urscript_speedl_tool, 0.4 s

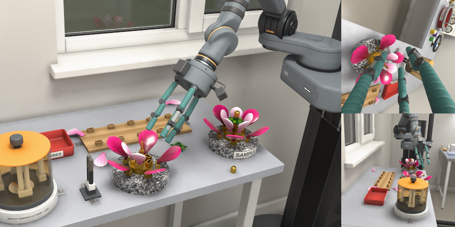R 20 575 975, -48 71 -52, 21 -48 -85, 55. Base. Camera 746, 3 47 88, 100 -7 0

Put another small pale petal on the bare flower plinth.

speedl(in_tool([0.071, -0.189, -0.140, 0.45, 0.46, -0.10]), a=5)
rq_move(146)
set_base([0.000, 0.000, 0.000])
